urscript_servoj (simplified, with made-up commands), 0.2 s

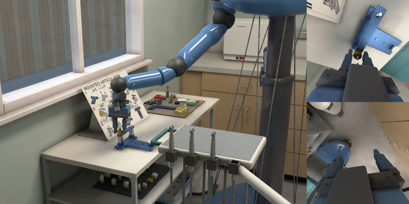R joints 45 -1 114 0 -114 -45, 319 -456 883, 0 0 -100, 0 -100 0, 94. L joints 87 48 41 0 -89 -133, 117 824 890, 0 0 -100, -72 -70 0, 33. Torso joints 711. Base. Camera -1419 1698 1563, 79 -55 -29, -57 -82 -1
right: servoj([0.7879, -0.0102, 1.9975, -0.0002, -1.9874, -0.7880])
right: rq_move(0)
left: servoj([1.5112, 0.8303, 0.7180, 0.0020, -1.5482, -2.3127])
left: rq_move(164)
set_torso([0.711])
set_base([0.000, 0.000, 0.0000])

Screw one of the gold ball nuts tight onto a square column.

left: servoj([1.5110, 0.8292, 0.7195, 0.0016, -1.5477, -1.8674])
set_base([0.000, 0.000, -0.0002])
